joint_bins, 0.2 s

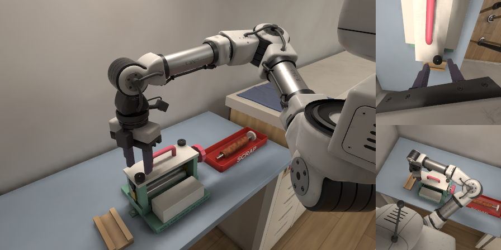R joints 42 111 -83 124 -68 83 152, 594 157 184, 0 1 -100, -94 -34 0, 44. Torso joints 658. Base. Camera 182 360 555, 65 -57 -50, -66 -75 0

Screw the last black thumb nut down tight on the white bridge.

129 117 152 128 132 153 97 196 127 128 128 128
